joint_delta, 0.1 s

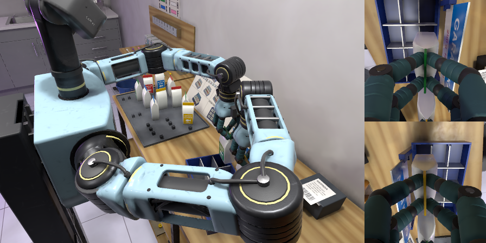R joints 110 52 -101 112 -80 88 71, 450 -195 267, 6 0 -100, -97 21 -6, 0, tips 19 -7 130, 19 6 130, -19 6 130, -19 -7 130. L joints 96 4 -85 77 -89 94 60, 478 -58 267, 7 -2 -100, 97 -22 7, 0, tips 19 6 130, 19 -6 131, -19 -6 131, -19 6 131. Torso joints 782. Base. Camera 61 -577 768, 35 74 -57, 90 -44 -1

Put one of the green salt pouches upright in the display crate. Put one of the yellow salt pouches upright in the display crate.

R452506473496449451494500t500520489i499467475m499466473r499534473 L461484468473469457493500t500480488i500535473m500535473r500465473 B500500500
